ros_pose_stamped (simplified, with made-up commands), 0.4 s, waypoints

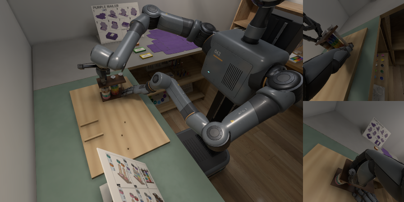R 621 -301 140, 1 0 -100, -19 -98 0, 17, tips 15 29 123, 25 63 125, 6 61 123, -13 42 57. L 447 -219 5, 4 -4 -100, -69 72 -6, 28, tips 58 -103 74, 33 -143 96, 6 -153 101, -22 -144 97. Base. Camera 708 388 660, -34 -62 -71, -90 44 5
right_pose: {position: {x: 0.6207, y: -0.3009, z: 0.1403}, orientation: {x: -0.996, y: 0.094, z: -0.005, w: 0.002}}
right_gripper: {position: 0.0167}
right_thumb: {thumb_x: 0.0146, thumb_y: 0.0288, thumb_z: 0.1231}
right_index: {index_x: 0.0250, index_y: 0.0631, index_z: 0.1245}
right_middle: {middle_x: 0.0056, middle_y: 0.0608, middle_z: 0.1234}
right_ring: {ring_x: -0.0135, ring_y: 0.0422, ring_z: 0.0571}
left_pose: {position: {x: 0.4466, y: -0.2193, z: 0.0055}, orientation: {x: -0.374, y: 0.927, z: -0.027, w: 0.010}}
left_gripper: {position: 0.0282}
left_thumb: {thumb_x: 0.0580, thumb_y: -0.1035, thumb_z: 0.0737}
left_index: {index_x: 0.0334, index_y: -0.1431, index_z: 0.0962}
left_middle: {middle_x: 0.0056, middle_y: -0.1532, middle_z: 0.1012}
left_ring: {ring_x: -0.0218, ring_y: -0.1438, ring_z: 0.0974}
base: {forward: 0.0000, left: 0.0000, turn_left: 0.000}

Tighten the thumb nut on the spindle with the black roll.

right_pose: {position: {x: 0.6227, y: -0.3021, z: 0.1393}, orientation: {x: -0.986, y: 0.169, z: 0.000, w: 0.002}}
right_gripper: {position: 0.0021}
right_thumb: {thumb_x: 0.0193, thumb_y: 0.0415, thumb_z: 0.1200}
right_index: {index_x: 0.0242, index_y: 0.0564, index_z: 0.1228}
right_middle: {middle_x: 0.0056, middle_y: 0.0579, middle_z: 0.1220}
right_ring: {ring_x: -0.0135, ring_y: 0.0432, ring_z: 0.0561}
left_pose: {position: {x: 0.4459, y: -0.2164, z: -0.0057}, orientation: {x: -0.375, y: 0.927, z: 0.000, w: -0.003}}
left_gripper: {position: 0.0130}
left_thumb: {thumb_x: 0.0586, thumb_y: -0.1031, thumb_z: 0.0739}
left_index: {index_x: 0.0332, index_y: -0.1437, index_z: 0.0957}
left_middle: {middle_x: 0.0036, middle_y: -0.1339, middle_z: 0.1183}
left_ring: {ring_x: -0.0220, ring_y: -0.1436, ring_z: 0.0974}
